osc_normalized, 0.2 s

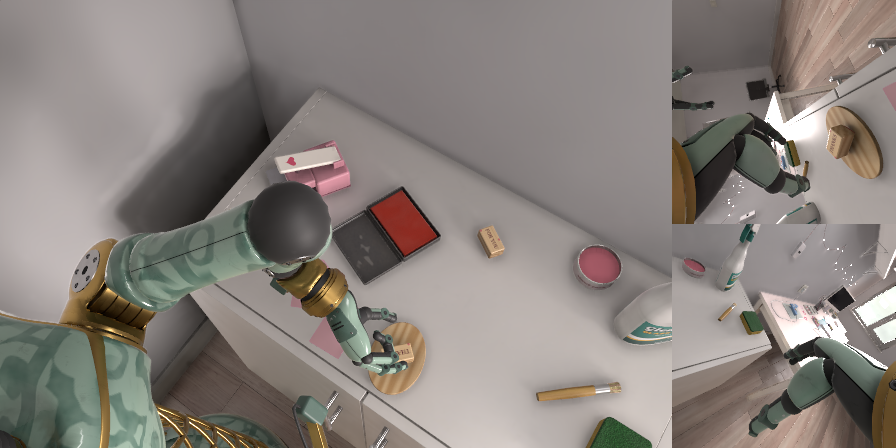R 401 28 230, 0 0 -100, 100 0 0, 81, tips 13 -10 103, 18 89 104, 3 90 105. L 366 235 101, 70 27 -67, -35 93 1, 35, tips 13 -7 105, 12 -72 105, 5 -36 63. Camera 378 7 922, -13 42 -90, 98 19 -6

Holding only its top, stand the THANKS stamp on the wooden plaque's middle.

[0.003, 0.001, -0.001, 0.000, 0.000, 0.000, -1.00, 0.000, 0.000, 0.000, 0.000, 0.000, 0.000, 0.000, 0.000, 0.000, 0.006, 0.007, 0.004, 0.000, 0.000, 0.000, 0.16, 0.000, 0.000, 0.000, 0.000, 0.000, 0.000, 0.000, 0.000, 0.000]
